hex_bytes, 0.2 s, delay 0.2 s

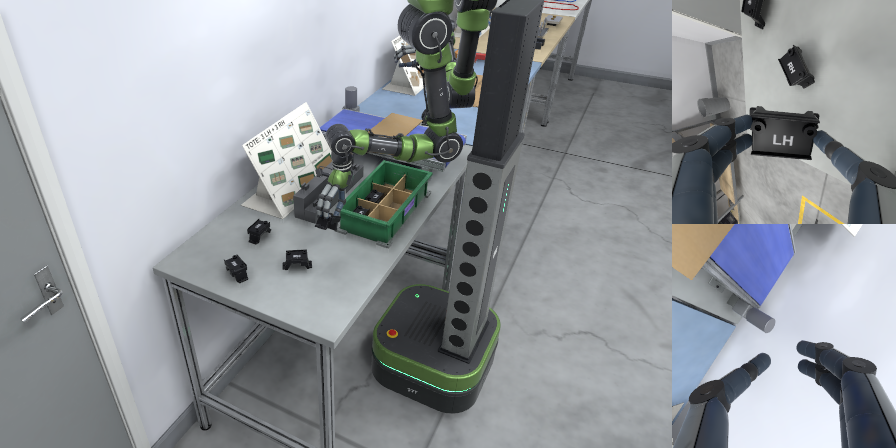R 263 837 2368, -87 47 15, -49 -76 -42, 28, tips 0 -23 146, 12 22 146, -12 22 146. L -30 988 1440, -29 82 -49, 43 57 70, 65, tips 0 41 145, 12 -41 147, -12 -41 147. Base. Camera 2032, -1 58 81, 100 1 0

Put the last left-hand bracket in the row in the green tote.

800800800800800800C6A8008008008008008008008008007609787236AF5F655F99A800800800800800800800800800800800800
